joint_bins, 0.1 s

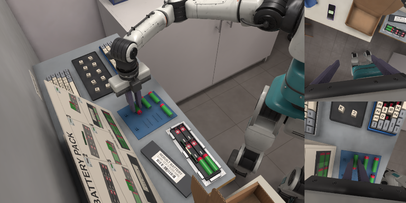R joints -14 78 19 96 79 -96 115, 354 -558 22, 0 0 -100, -91 41 0, 16. L joints 141 30 -93 108 -41 97 -100, 291 92 325, 0 0 -100, 0 -100 0, 128. Torso joints 390. Base. Camera 766 -168 719, -51 -39 -77, -52 85 -8

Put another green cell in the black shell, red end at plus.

127 127 131 129 127 126 128 21 128 128 128 128 128 128 128 255 128 128 128 128
